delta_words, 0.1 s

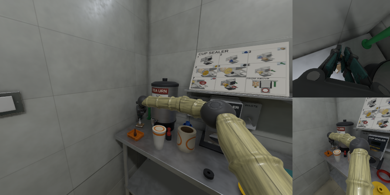R -64 375 872, -17 79 59, 96 0 28, 11. Base. Camera 477, 0 22 98, 100 0 0

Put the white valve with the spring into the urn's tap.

R right 4 up 35 near 6 tipaway 0 close 4 B500500500
